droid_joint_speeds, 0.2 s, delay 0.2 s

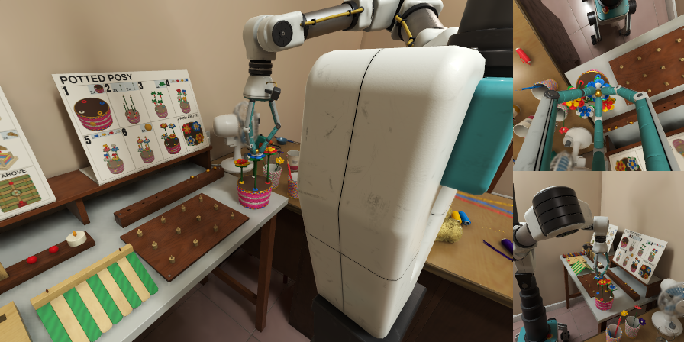R joints 137 51 -123 134 111 -75 26, 438 -190 206, 0 0 -100, 69 72 0, 12, tips 0 -13 200, 10 7 201, -10 7 201. Torso joints 328. Base. Camera -33 245 459, 65 -61 -45, -66 -75 4

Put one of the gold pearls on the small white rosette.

[0.00, 0.00, 0.00, 0.00, 0.00, 0.00, 0.00, 0.88, 0.000, 0.005, 0.000, -0.008, -0.004, -0.005, 0.007, -0.004, -0.005, 0.000, 0.000, 0.000, 0.00]
